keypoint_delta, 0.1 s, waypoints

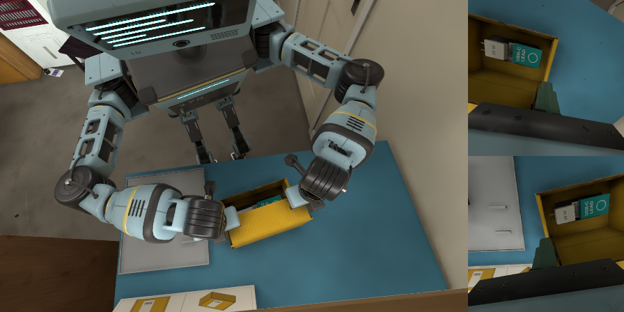R -88 658 57, 6 100 1, 94 -6 32, 0. L 132 657 127, -4 100 -2, 95 4 32, 0. Base. Camera 798, -8 92 38, 100 9 0

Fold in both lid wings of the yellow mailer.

R492507529504499497504499498 L496507530500500496491498493 B500500500
